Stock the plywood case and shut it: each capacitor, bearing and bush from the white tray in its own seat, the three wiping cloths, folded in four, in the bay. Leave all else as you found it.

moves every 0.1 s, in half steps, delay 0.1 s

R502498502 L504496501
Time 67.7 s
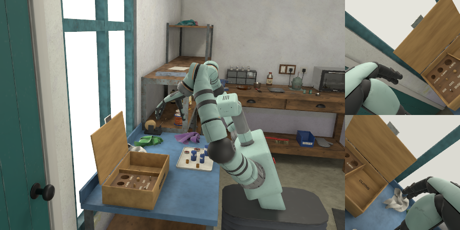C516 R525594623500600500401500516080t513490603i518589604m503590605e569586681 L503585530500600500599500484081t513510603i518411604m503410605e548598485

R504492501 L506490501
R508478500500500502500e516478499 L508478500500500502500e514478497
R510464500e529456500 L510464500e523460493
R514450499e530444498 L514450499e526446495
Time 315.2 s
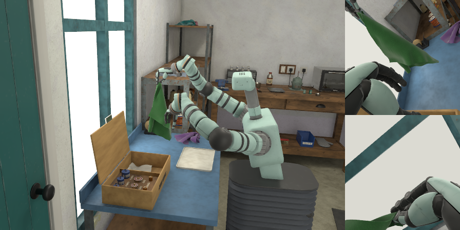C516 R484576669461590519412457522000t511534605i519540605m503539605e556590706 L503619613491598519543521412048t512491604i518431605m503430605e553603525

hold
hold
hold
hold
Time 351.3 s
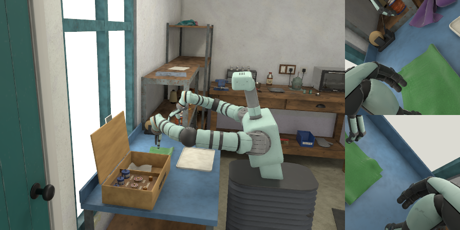C516 R512653715518598498403518516037t512515604i518564605m504564606e584627759 L486670668500600500507500400047t513490605i518431605m503431605e527625585

R537488503499500496500t501499500 L512506508500528500500t500501500i500499500m500499500
R531488502499500496500 L512504508500524500500
R525490501 L509502504500516500500
R518492498500500498500 L506500501500510500500
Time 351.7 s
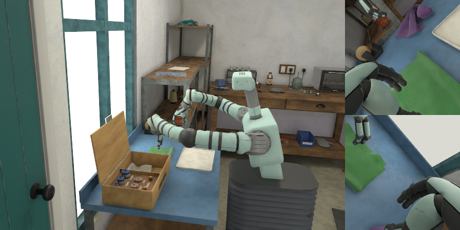C516 R520651717520598497403520516038t513514604i518565605m504565606e589624761 L488671670500600500488500401049t513491605i518430605m503430605e528628591

R510494498 L506498499500506500500
hold
hold
hold
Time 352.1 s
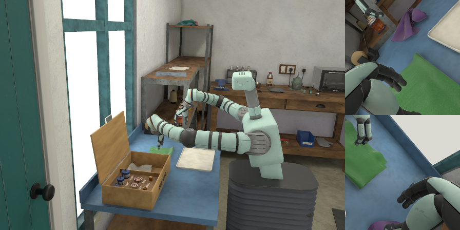C516 R521651717521598497404521516039t513514604i518565605m504565606e590623761 L488672671501600500484500401049t513491605i518430605m503430605e528628592

hold
hold
L503494495
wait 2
L502498498
L502506498
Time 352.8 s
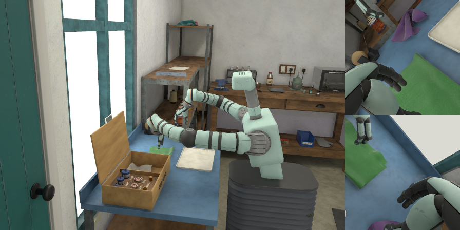C516 R521651717521598497404521516039t513514604i518565605m504565606e590623761 L488672670500600500484500401049t513491605i518430605m503430605e528628591

L502516498
L502526498500500502500
L502534500
L500536500
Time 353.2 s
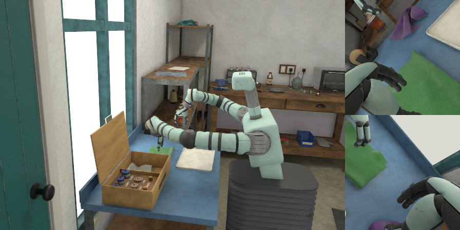C516 R521651717521598497404521516039t513514604i518565605m504565606e590623761 L488677671500600500484500401049t513491605i518430605m503430605e528632592

L500534498
L502524498
L502514500
hold
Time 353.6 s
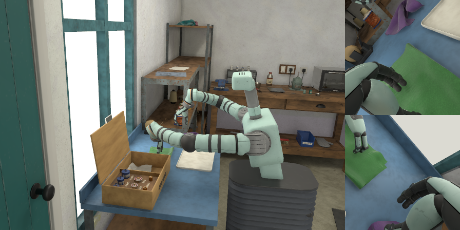C516 R521651717521598497404521516039t513514604i518565605m504565606e590623761 L487683671500600500484500401049t513491605i518430605m503430605e529635593

hold
L503496495
hold
L504498497
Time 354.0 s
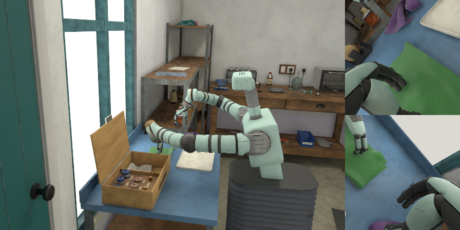C516 R521651717521598497404521516039t513514604i518565605m504565606e590623761 L487684671500600500484500401049t513491605i518430605m503430605e528635593

L504500497
L504502497
L504504497
L504504497
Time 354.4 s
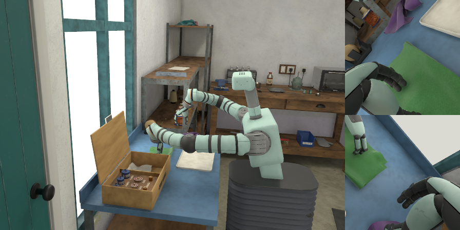C516 R521651717521598497404521516039t513514604i518565605m504565606e590623761 L487685671500600500484500401049t513491605i518430605m503430605e529636593

L502502498
L502504498
L503506495
L503506495
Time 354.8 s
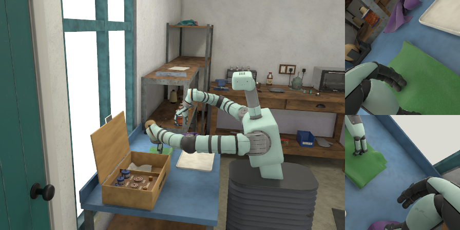C516 R522651717521598497404521516039t513514604i518565605m504565606e590623761 L487686671500600500484500401049t513492605i518430605m503430605e529637594

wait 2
Lt500497500i500502500m500501500
Lt501491500i500506500m500503500
Lt501486499i500509500m500504500
Lt501485499i500509500m500505500
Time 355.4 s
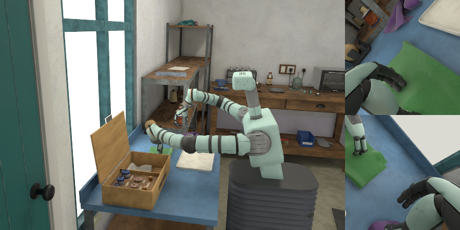C516 R521651717521598497404521516039t513514604i518565605m504565606e589623761 L487686671500600500484500401043t513488605i518433605m503432605e529637594

L502504498t501481496i499513498m500507499
Lt501489498i500510499
Lt500495499i500507499m500504500
Lt500505502i500499501m500500501
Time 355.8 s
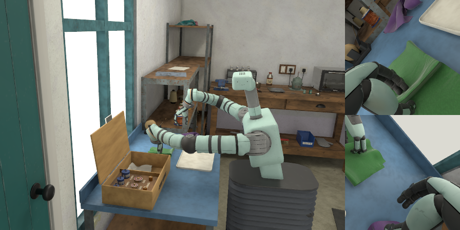C516 R521651717521598497404521516039t513514604i518565605m504565606e589623761 L487686671500600500484500401019t514473602i518443604m503439604e529637594

Lt499511502i500494501m500497501
Lt499513502i500493501m500496501
L503504495t499512501i500492501m500496501
Lt500511501i500493501
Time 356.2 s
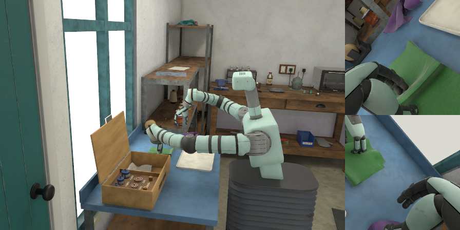C516 R521651717521598497404521516039t513514604i518565605m504565606e590623761 L487686671500600500484500401032t512482604i518438605m503436605e529637594

Lt500509501i500494501m500497501
Lt500507500i500494500
Lt500503500i501497500m500500501
Lt501495500i500503500m500501500
